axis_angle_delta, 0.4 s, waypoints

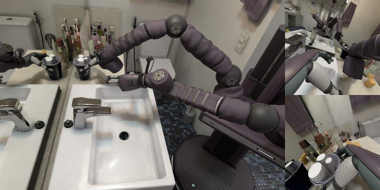R 361 -917 89, 48 -70 -52, -82 -57 0, 87, tips 15 -14 140, 21 88 141, 4 88 141, -12 86 136, -27 87 121. L 370 -614 172, -41 -74 -53, -87 49 0, 108, tips 15 20 139, 23 -104 140, 7 -103 140, -9 -32 70, -22 -32 62. Camera 920 -122 741, -62 -40 -68, -61 78 10

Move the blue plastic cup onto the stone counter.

right position: 0.0 0.1 0.1; rotation: -0.70 -0.11 0.71 0.4; gripper: 7.0; thumb: 0.0 1.4 0.2; index: 0.0 -0.6 0.0; middle: 0.0 -0.3 0.0; ring: 0.0 -0.2 0.0; little: 0.0 -0.1 0.0
left position: 0.0 0.0 0.0; gripper: 10.8; thumb: 0.0 -0.1 0.0; index: 0.0 0.0 0.0; middle: 0.0 0.0 0.0; ring: 0.0 0.0 -0.1; little: 0.0 0.0 0.0
